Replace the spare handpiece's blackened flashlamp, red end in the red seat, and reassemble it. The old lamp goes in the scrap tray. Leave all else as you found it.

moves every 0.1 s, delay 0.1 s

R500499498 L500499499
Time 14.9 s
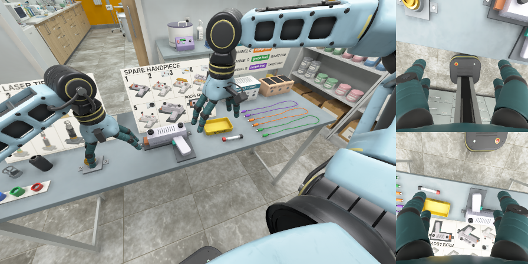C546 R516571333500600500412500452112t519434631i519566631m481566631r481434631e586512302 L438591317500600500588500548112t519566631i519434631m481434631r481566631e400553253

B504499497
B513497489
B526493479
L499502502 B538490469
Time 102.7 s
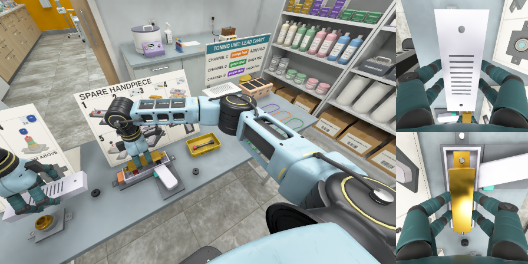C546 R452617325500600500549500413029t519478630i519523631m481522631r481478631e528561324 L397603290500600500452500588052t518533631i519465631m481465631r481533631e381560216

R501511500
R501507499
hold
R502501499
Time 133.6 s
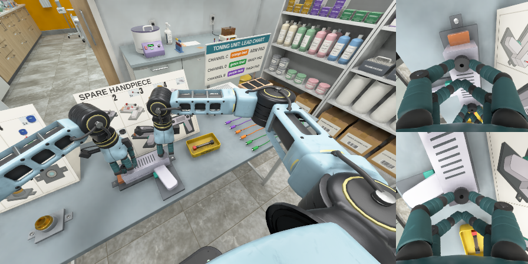C546 R471614334492600500501500600019t518482630i519517631m481506627r481494627e552558328 L441613318509600501491500600018t519517631i519482631m481493627r481505627e399563250

R496498487498574495500e484498500 L498500488501574504500
R493498489497574495500 L496500488503574505500
R491498491496574495500 L494500489504573505500
R490498493494574496500 L492500491505573504500
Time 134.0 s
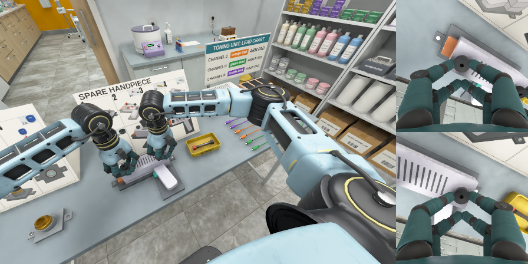C546 R469613330499600501583500556019t518482630i519517631m481506627r481494627e547557328 L440613314502600499577499564018t519517631i519483631m481493627r481504627e398561250

R489498495494574497500 L490501493506574504500
R489498498494574499500 L488501495507574502500
R489499500494574500500 L488501497507574501500
R490499503495574501500 L488501501506574499500
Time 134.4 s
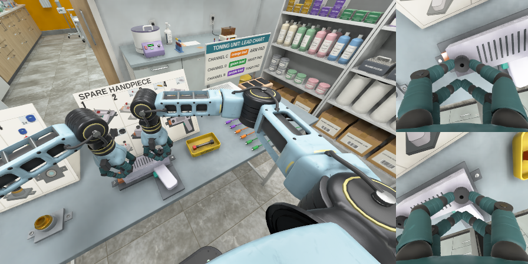C546 R465613329498600493596500473019t518482630i519517631m481506627r481494627e543559327 L436613313501600506599500483018t519517631i519483631m481493627r481504627e394560246

R491499505496574502500 L488500503504574498500
R492499507498574502500 L489500506503574498500
R494499508499574501500 L491500508502573498500
R496499509500574500500 L493500510501573500500
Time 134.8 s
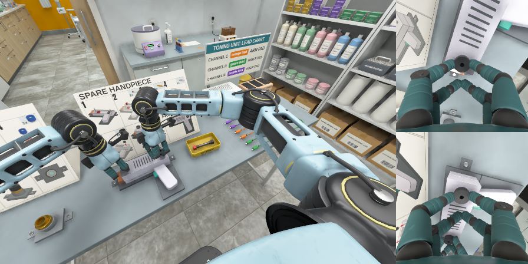C546 R462613332491600495542500409019t518482630i519517631m481506627r481494627e543560327 L433614315509600505551500414018t519517631i519483631m481493627r481504627e393560244

R498500510501572498500 L496500511500572501500
R500500510501566497500 L499499511500567502500
R501500508500557497500 L500499509500557503500
R501500505500538498500 L501499506500538502500
